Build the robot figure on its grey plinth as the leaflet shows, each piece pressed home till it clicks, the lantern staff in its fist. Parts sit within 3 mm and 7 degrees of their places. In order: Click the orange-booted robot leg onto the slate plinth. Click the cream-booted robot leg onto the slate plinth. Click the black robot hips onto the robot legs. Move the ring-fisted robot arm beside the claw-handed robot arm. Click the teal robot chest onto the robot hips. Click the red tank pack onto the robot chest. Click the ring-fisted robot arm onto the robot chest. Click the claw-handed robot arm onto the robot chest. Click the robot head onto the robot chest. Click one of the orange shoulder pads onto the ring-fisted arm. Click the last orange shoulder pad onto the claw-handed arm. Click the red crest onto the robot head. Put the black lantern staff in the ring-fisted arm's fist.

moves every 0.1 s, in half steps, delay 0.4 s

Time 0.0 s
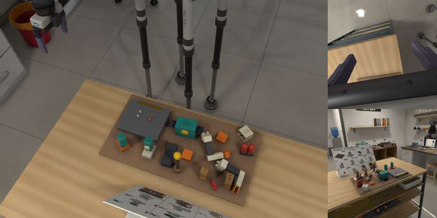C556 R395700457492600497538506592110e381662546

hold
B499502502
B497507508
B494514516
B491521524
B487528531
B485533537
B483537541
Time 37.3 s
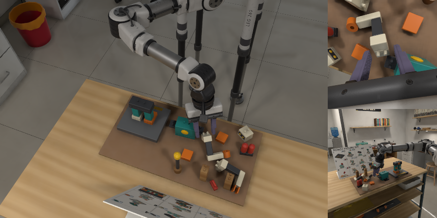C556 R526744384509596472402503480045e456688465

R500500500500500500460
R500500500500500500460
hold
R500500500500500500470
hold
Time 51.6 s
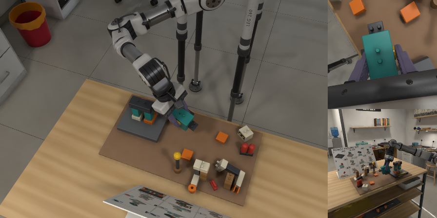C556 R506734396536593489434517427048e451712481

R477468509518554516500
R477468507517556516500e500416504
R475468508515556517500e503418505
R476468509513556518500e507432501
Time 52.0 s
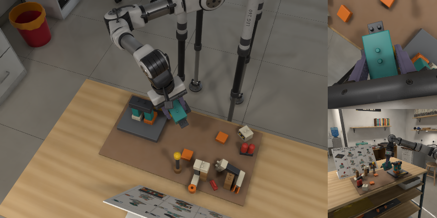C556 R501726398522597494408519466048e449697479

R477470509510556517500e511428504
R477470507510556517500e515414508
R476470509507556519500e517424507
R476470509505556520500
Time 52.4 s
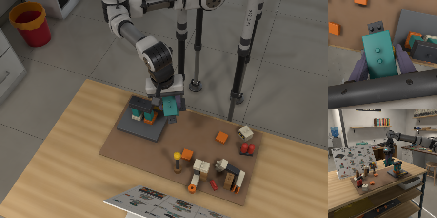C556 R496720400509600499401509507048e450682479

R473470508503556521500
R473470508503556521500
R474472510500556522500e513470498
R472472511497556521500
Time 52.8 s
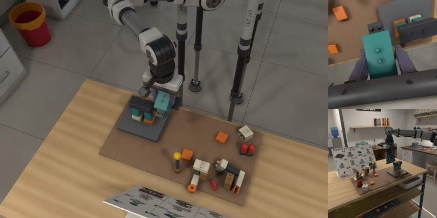C556 R491714401495600503412494547048e454666480

R469472510495556522500
R468472511496554524500
R466476512494554525500
R464482513490554525500
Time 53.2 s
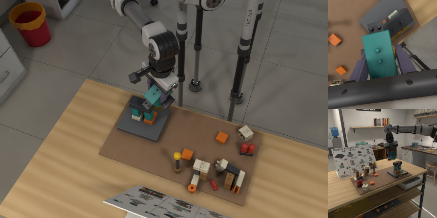C556 R485708403483598508440483578048e456659480

R460494514488552526500e507480510
R461508516488552526500e495508503
R468528511486552527500e491518495
R478540506483550526500e498512490
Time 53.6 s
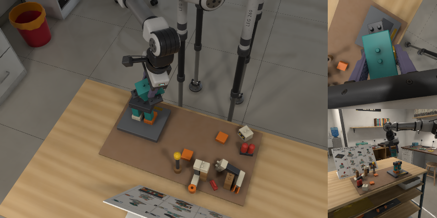C556 R478703406470594513479480596048e460650482

R488542503485542525500
R495536503489532519500
R498528501492520511500
R498520501495510504500
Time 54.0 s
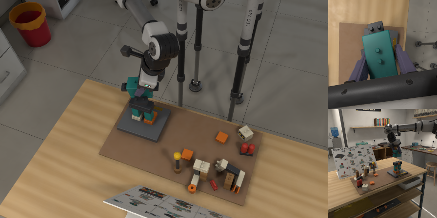C556 R471708408458589517519490598048e459652481

R500512500
hold
hold
hold
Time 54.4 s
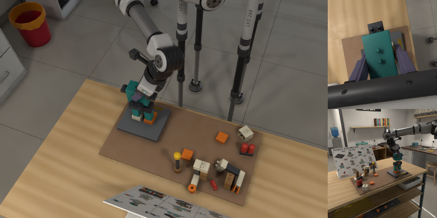C556 R470714409453586519535499594048e460653479

hold
R503506501499502503500
R503510501497504504500
R502514499
R502514499
R500514500
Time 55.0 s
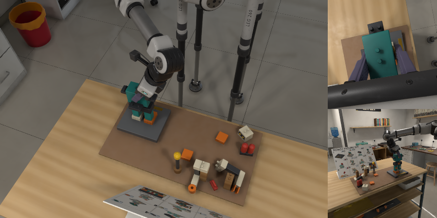C556 R470715408453586519535499594048e460653479

R498512501
R498514501501500497500
R498520501
R498524501501500497500
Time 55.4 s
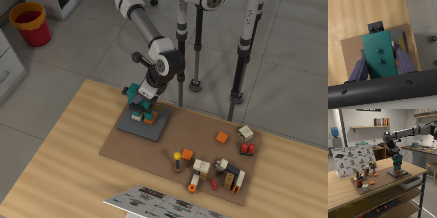C556 R471718408452586519537501593048e460654478

R496528500
R496526500
hold
hold
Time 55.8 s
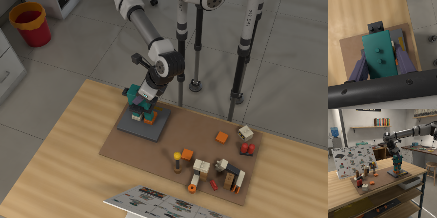C556 R470718409452586519537500593048e459655478

R497516499
R497508499500500500500
R498502501
R498498501
R498496501
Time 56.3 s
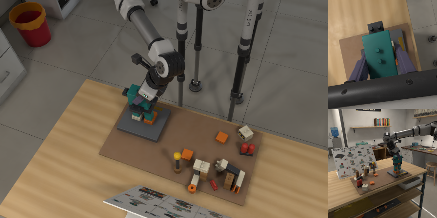C556 R470718408452586519537500593048e459655478

hold
hold
R500496500501500502515
hold
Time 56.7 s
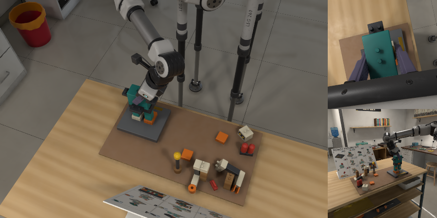C556 R470718408452586519537500593048e459655478

hold
hold
hold
hold
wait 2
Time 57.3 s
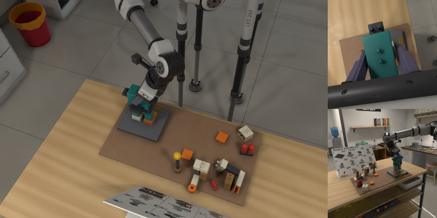C556 R470718408452586519537500593062e460654478

R505488497
R514474493
R524456491
R536448487500494500500
R563450479500480500500
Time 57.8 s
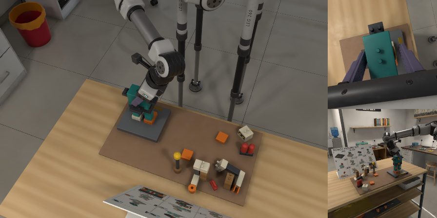C556 R470718409452585520537500593063e460654478

R588462471500464500500
R604482468500452500500
R607502469500446500500
R603516471500444500500e517516456
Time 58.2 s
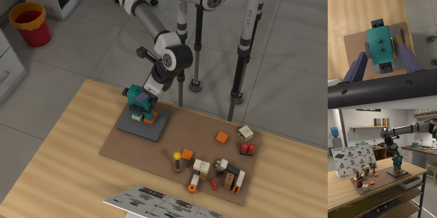C556 R479707406451585516531500595063e464649475

R602522472499442498500e505544449
R597526471501442497500e505546451
R593526471499442498500e515530457
R591528472500442500500e520520462
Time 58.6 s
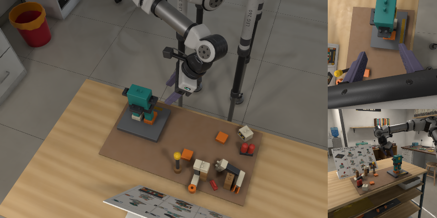C556 R501706399448585497494500600063e470648466

R592530474500442500500
R592536474499442498500
R591538472499442498500
R593542471499442498500
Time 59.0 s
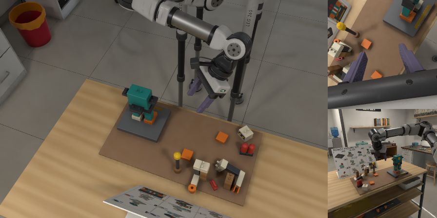C556 R521712393454586476453500588063e472656457

R596548470500442500500
R595556466502444499500
R591560463501448497500
R570560465499458498500
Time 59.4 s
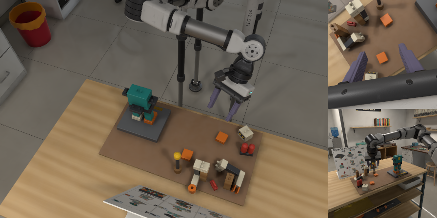C556 R540719388468586459421500562063e477661449

R547556469499468498500
R524542475499480498500
R507530483500490500500
R500518491
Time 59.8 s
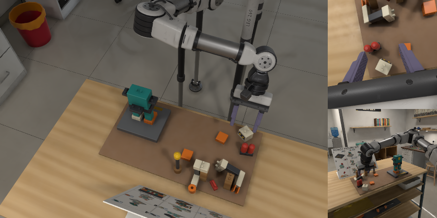C556 R558732380485586451404500529063e483669440

R498508496
hold
hold
hold
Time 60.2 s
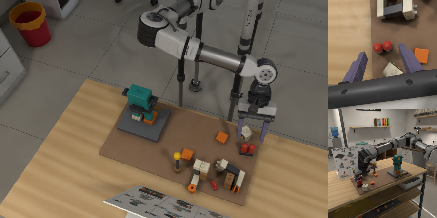C556 R562739377490586450402500519063e484673438

R498514492499500498500
R498526486498500496500
R497532484
R498526486
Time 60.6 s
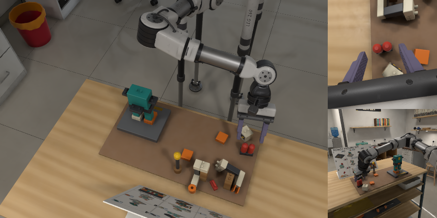C556 R561739377490586450402500520063e484673438

R498520490
R498512492
R498506496
hold
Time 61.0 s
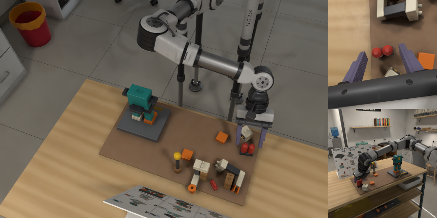C556 R561744374491586450402501520063e484677437

R500500500
R500500500500500500460
R500500500500500500460
R500500500500500500460
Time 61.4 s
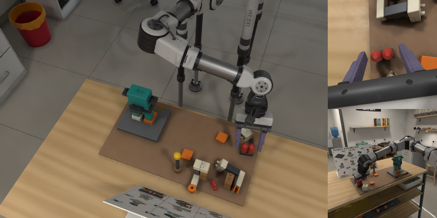C556 R561746373491586449402501520063e484678437

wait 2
R500500500500500500460
R500500500500500500490
R500500500500500500490
R500500500500500500490
hold
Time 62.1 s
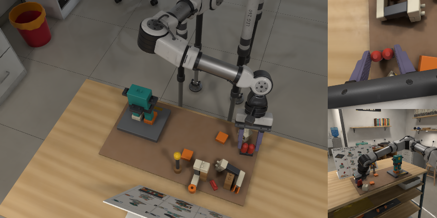C556 R561746372491586449402502519043e484678437

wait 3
R500488500
R497472499
R485456496
R470446492500502500500
R447438487
R426436484501504502500
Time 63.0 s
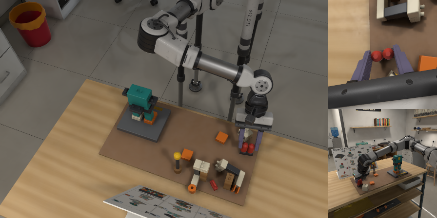C556 R561744372491586449402502519042e484678437

R413440484501504502500
R410444488500506500500
R407448491500506500500
R406452494500506500500
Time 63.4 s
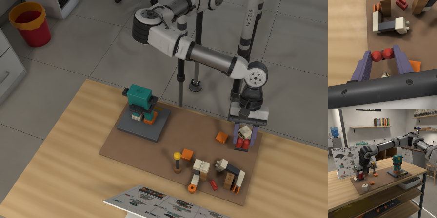C556 R550731370490586450402501521042e477671444

R404454499
R402456504500506500500
R401458512501506502500
R403462520501506502500
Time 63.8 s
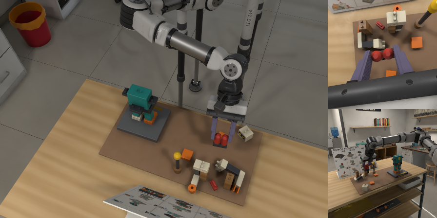C556 R531720368488586450403501525042e468667455

R405464528500506500500
R404466535500506500500
R406470540
R409474546501504502500
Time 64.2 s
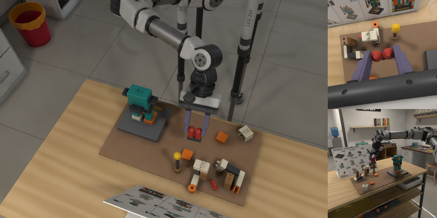C556 R511711370486586451404501528042e460664468

R410480554501506502500
R414482561500506500500
R416492566500504500500
R420502565500504500500
